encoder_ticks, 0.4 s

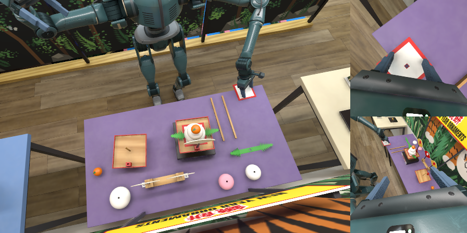R joints 121 73 -46 83 -59 113 -35, 326 -388 579, 52 59 -62, 85 -38 36, 110. L joints 90 55 -118 91 -121 55 85, 547 389 18, 38 25 -89, 55 -83 0, 75. Torso joints 428. Base. Camera 932 -165 1020, -34 9 -94, 31 95 -3
3424,2875,1521,2995,1381,3335,1644,110,3075,2679,702,3079,675,2679,3015,75,428,0,0,2048

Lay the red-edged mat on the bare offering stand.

3379,2883,1507,3090,1412,3259,1779,67,3118,2709,720,3126,705,2718,2964,75,427,0,0,2048
